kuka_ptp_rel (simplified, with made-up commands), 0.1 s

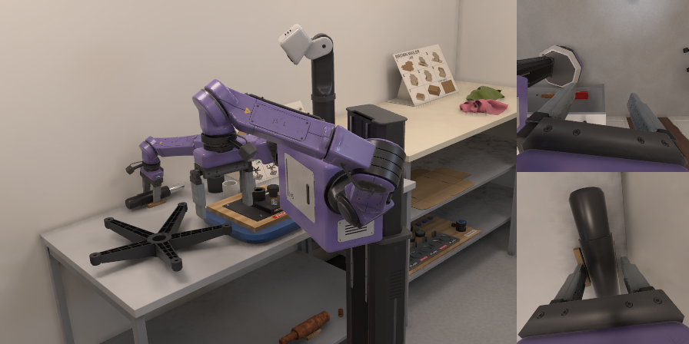R joints 72 66 101 19 64 83 -91, 429 -802 736, 8 -19 -98, 34 -92 21, 64. L joints 160 52 49 87 4 -145 4, 440 344 1134, 0 0 -100, 98 17 0, 94. Torso joints 612. Base. Camera 724 1409 1600, -30 -89 -34, -94 34 -6

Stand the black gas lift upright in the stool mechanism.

R: PTP_REL {A1 0.08, A2 -0.26, A3 0.00, A4 -0.42, A5 -0.02, A6 -0.01, A7 -0.17}
R: GRIP(23.7)
